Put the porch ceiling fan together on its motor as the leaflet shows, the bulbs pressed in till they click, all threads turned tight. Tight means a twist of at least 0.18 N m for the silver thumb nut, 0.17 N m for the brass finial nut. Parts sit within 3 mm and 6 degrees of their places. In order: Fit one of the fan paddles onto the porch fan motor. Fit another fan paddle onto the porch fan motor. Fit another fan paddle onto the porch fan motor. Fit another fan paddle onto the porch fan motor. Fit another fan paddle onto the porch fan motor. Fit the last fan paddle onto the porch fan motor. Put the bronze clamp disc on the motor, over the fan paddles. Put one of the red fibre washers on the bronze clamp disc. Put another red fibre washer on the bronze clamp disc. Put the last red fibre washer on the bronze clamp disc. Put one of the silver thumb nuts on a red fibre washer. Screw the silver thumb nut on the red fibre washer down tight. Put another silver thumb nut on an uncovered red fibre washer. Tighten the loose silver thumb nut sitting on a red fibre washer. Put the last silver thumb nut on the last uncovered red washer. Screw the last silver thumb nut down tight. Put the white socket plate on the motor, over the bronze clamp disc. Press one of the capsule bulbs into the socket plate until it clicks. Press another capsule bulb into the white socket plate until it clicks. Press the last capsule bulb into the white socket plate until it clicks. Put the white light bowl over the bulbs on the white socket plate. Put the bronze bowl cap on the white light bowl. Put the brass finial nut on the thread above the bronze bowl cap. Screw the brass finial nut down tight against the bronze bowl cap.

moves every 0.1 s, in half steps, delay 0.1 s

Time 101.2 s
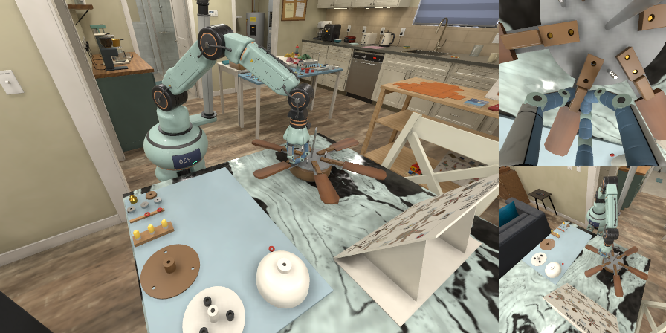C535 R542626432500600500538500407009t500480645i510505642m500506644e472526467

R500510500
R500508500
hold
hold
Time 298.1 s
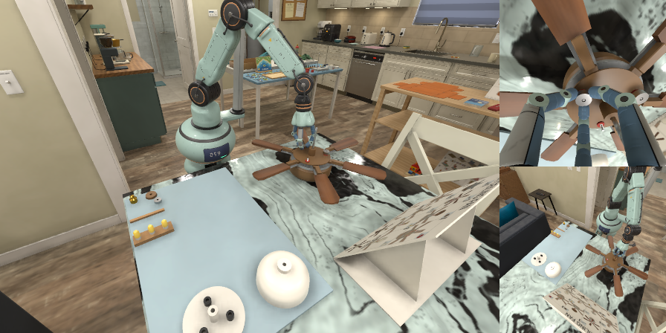C535 R556623459507599487548485414021t500482646i517509647m485511646e490506493

R500500500509608485500
R502500500509608485500i489499495m504492496
R501500498508608483500
R500500500508608483500i489500496m503489496
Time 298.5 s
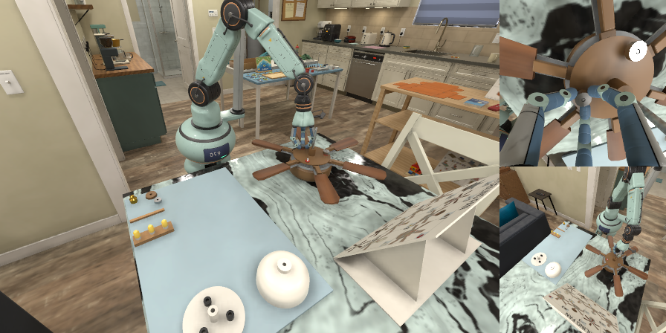C535 R556623459507599487469490406021t500482646i517507646m486513646e490506493

R498500500511608485500
R498500500511608485500
R500500500509608485500
R500500500509600487500i490501496m503490497
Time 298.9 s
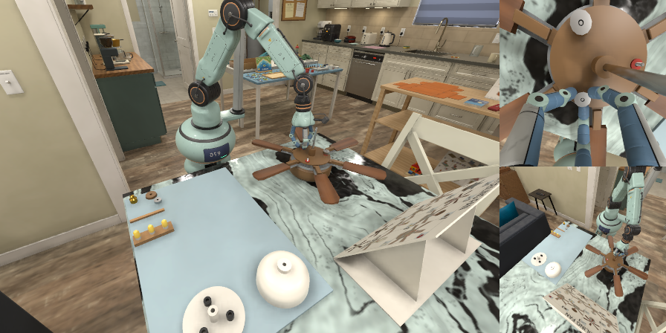C535 R556623459508599487409502459021t500481647i517507646m485511645e490506493

R500500502506562492500
R500500500501522498500
hold
hold
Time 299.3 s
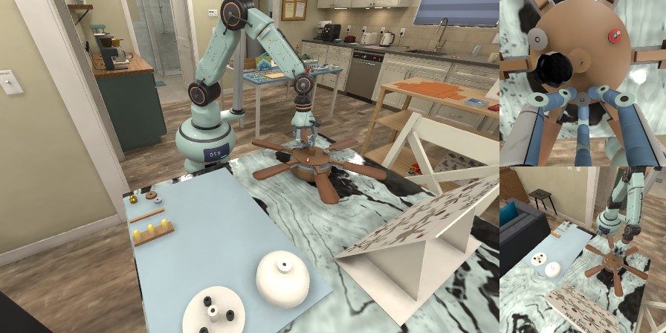C535 R556623459508599487401508506021t500481647i516508646m485510645e490506493

Rt500505498i493500498m504494498
Rt500502499i498500499m501498499
R500498500498494499500t500499500i501501500m499500500
R500498500496484499500t500497500i503502500m497501500
R500498502491452504500t500496500i503502500m496501500
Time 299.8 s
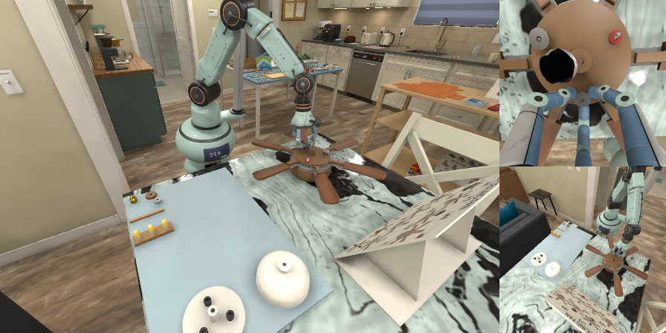C535 R556623459509599486400509502024t500480647i518508646m484512646e489506494

R499498502486418512500i503502500m497501500
R498498500485402514500t500497500
R500500500487398516500i501502501m498500501
R500500500488400518500i501502501
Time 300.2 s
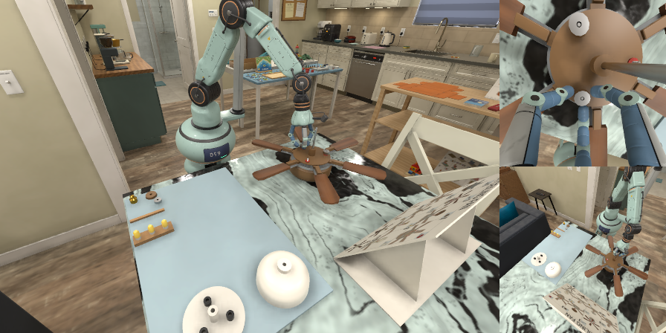C535 R556622459510598483417499444031t500476647i520511646m481513646e488505494

R500500500488398518500
R500500500490398517500m499500500
R500500500490400519500
R500502500490398519500
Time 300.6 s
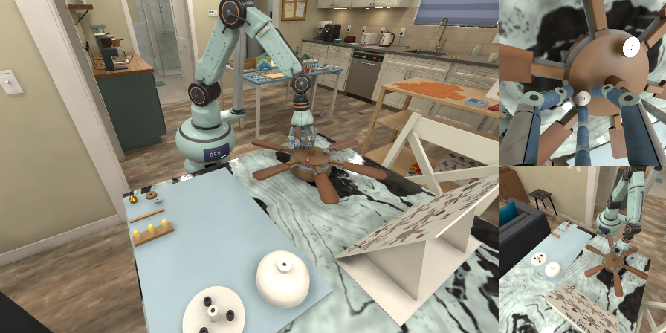C535 R556622459510598483482485403033t500475647i521512647m479512647e488505495

R502502500494400518500
R501502498499400519500
R501502498504398522500
R501502496512396522500
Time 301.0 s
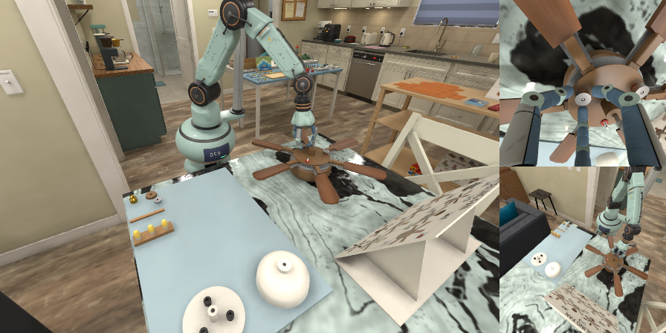C535 R556623459508599488556485418033t500475647i521512647m479512647e489505494

R503500495519402518500
R503500497513440511500
R500500500505478505500
hold
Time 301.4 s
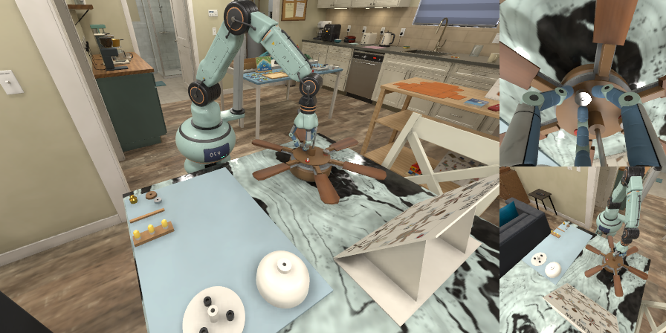C535 R556623459500600500592500461033t500475647i521512647m479512647e493509490

R500500500
Rt500506500i494497500m505497500
Rt500505499i497498499m503498499
Rt500511496i486492494m513492494
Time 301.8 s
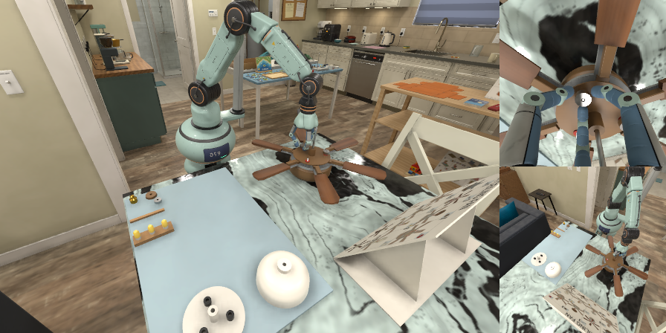C535 R556623459500600500592500461028t500478647i519511647m480511647e493509490

Rt500505500i495497500m504498500
Rt500499501i500500501m499501501
Rt500508497i488493494m511494495
Rt500518490i476486483m523487485
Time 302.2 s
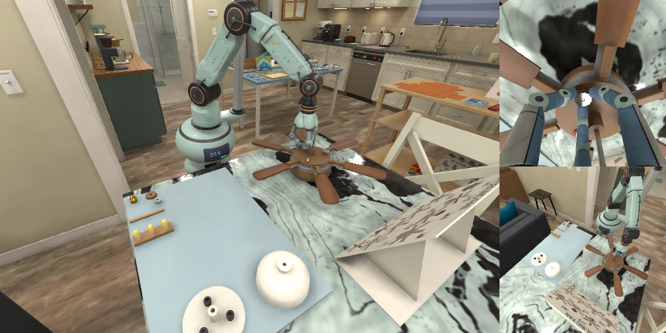C535 R556623459500600500592500461023t500481647i517510647m483510646e493509490

Rt500521488i473484480m526485482
Rm524486483
Rm524486483
Ri473485481m525485483
Rt500520488i473485480m525485482
Rt500521488i472484480m526485482
Ri472484479m526484481
Rt500521487i471484478m527484480
R500498500500502500500t500522487
R500498500500512500500
